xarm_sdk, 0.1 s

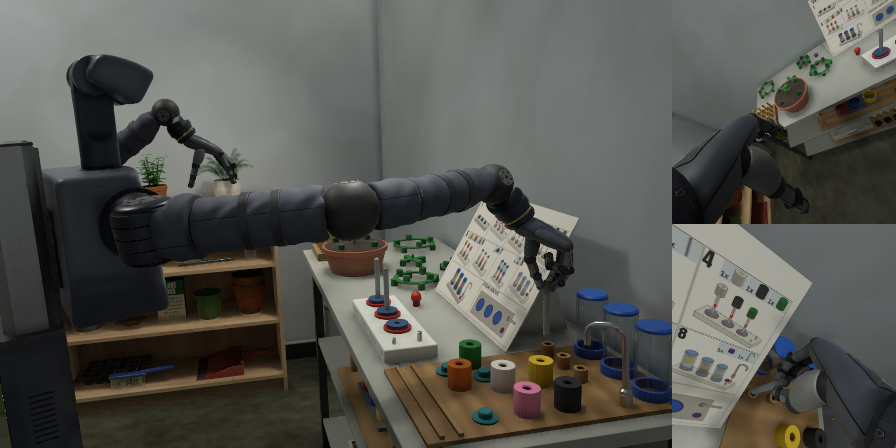R 729 -488 155, 0 0 -100, 79 -61 0, 4, tips 15 34 124, 24 54 125, 6 53 126, -10 40 61, -21 40 55. L 404 378 313, 0 0 -100, -98 18 0, 96, tips 15 12 123, 21 -106 124, 4 -106 125, -13 -107 122, -28 -104 102. Base. Camera -161 -1179 502, 51 83 -20, 84 -53 -5
right.set_servo_cartesian([728.9, -487.6, 154.8, 179.8, -0.2, 52.6])
right.set_gripper_position(37)
right.move_thumb(15.4, 34.4, 124.0)
right.move_index(23.6, 54.1, 124.9)
right.move_middle(6.2, 53.0, 125.5)
right.move_ring(-9.6, 40.4, 61.3)
right.move_little(-20.8, 40.0, 55.3)
left.set_servo_cartesian([403.7, 378.3, 313.1, -180.0, 0.2, -100.2])
left.set_gripper_position(850)
left.move_thumb(15.1, 12.0, 123.1)
left.move_index(21.1, -105.7, 124.2)
left.move_middle(4.0, -106.2, 125.3)
left.move_ring(-12.5, -106.9, 121.5)
left.move_little(-28.1, -104.4, 102.2)
base.move(0.0, 0.0, 0.0)

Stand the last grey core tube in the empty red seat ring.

right.set_servo_cartesian([717.9, -472.9, 181.1, 179.8, -0.1, 52.7])
right.set_gripper_position(0)
right.move_thumb(15.4, 40.4, 122.6)
right.move_index(23.3, 51.6, 123.9)
right.move_middle(5.7, 49.4, 123.2)
right.move_ring(-9.6, 40.4, 59.6)
right.move_little(-20.8, 39.9, 53.5)
left.set_servo_cartesian([403.6, 378.4, 313.1, -179.9, 0.2, -100.2])
